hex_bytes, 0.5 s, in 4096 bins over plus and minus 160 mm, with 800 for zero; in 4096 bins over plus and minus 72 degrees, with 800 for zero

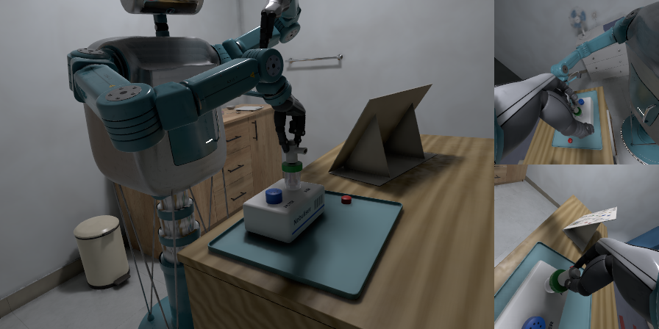R 93 212 775, 0 100 -1, 72 1 70, 12, tips 15 27 124, 15 63 125, 7 44 62. L 49 -30 967, -26 97 4, 15 0 99, 41, tips 15 -8 125, 15 -86 126, 6 -43 74. Base. Camera 406, -3 31 95, 100 8 0

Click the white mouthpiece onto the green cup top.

7FE7FD83C806804800FFF7E67328697D38CA87A80080080080080080080080080090C800800800800800800800800800800800800
